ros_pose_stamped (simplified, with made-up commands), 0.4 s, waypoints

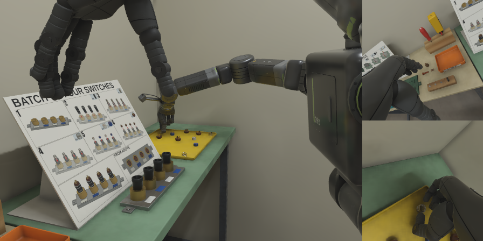R 577 -552 8, 0 0 -100, 30 -95 0, 13, tips 17 27 106, 17 67 107, 6 44 75, -10 41 66, -21 39 60. L 439 369 311, 0 0 -100, -100 0 0, 96, tips 15 12 123, 21 -106 124, 4 -106 125, -13 -107 122, -28 -104 102. Base. Camera 325 672 343, 13 -97 -22, -99 -13 -2
right_pose: {position: {x: 0.5765, y: -0.5518, z: 0.0085}, orientation: {x: -0.988, y: -0.151, z: 0.001, w: 0.001}}
right_gripper: {position: 0.0133}
right_thumb: {thumb_x: 0.0173, thumb_y: 0.0268, thumb_z: 0.1062}
right_index: {index_x: 0.0174, index_y: 0.0668, index_z: 0.1075}
right_middle: {middle_x: 0.0064, middle_y: 0.0435, middle_z: 0.0746}
right_ring: {ring_x: -0.0097, ring_y: 0.0407, ring_z: 0.0661}
right_little: {little_x: -0.0208, little_y: 0.0389, little_z: 0.0596}
left_pose: {position: {x: 0.4393, y: 0.3691, z: 0.3110}, orientation: {x: 0.707, y: -0.707, z: -0.001, w: 0.001}}
left_gripper: {position: 0.0960}
left_thumb: {thumb_x: 0.0151, thumb_y: 0.0120, thumb_z: 0.1231}
left_index: {index_x: 0.0211, index_y: -0.1057, index_z: 0.1242}
left_middle: {middle_x: 0.0040, middle_y: -0.1062, middle_z: 0.1253}
left_ring: {ring_x: -0.0125, ring_y: -0.1069, ring_z: 0.1215}
left_little: {little_x: -0.0281, little_y: -0.1044, little_z: 0.1022}
base: {forward: 0.0000, left: 0.0000, turn_left: 0.000}

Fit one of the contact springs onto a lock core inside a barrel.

right_pose: {position: {x: 0.5763, y: -0.5521, z: 0.0082}, orientation: {x: -0.988, y: -0.152, z: 0.001, w: 0.001}}
right_gripper: {position: 0.0024}
right_thumb: {thumb_x: 0.0173, thumb_y: 0.0343, thumb_z: 0.1062}
right_index: {index_x: 0.0174, index_y: 0.0618, index_z: 0.1075}
right_middle: {middle_x: 0.0064, middle_y: 0.0436, middle_z: 0.0747}
right_ring: {ring_x: -0.0097, ring_y: 0.0408, ring_z: 0.0661}
right_little: {little_x: -0.0206, little_y: 0.0389, little_z: 0.0597}
left_pose: {position: {x: 0.4392, y: 0.3691, z: 0.3111}, orientation: {x: 0.707, y: -0.707, z: 0.000, w: 0.001}}
base: {forward: 0.0002, left: 0.0002, turn_left: 0.001}
